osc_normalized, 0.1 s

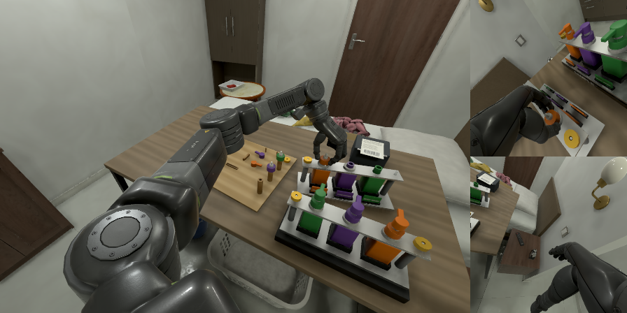R 365 -335 1190, 0 0 -100, 100 0 0, 96, tips 15 -12 123, 21 106 124, 4 106 125, -13 107 122, -28 104 102. L 591 310 980, 0 -1 -100, -27 96 -1, 26, tips 20 -25 125, 24 -67 126, 6 -66 125, -9 -40 60, -21 -40 54. Base. Head 54 37. Camera 63 69 1397, 44 65 -62, 81 -59 -3

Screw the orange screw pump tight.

[0.000, 0.000, 0.000, 0.000, 0.000, 0.000, -1.00, 0.000, 0.000, 0.000, 0.000, 0.000, 0.000, 0.000, 0.000, 0.000, 0.000, 0.000, 0.000, 0.000, 0.000, 0.000, 0.000, 0.000, 0.000, 0.000, 0.000, 0.000, 0.37, 0.002, 0.008, 0.001, -0.002, -0.007, 0.000, -0.001, -0.006, 0.001, 0.000, 0.000, 0.000, 0.000, 0.000, 0.000, 0.000, 0.000, 0.000, 0.000, 0.000]
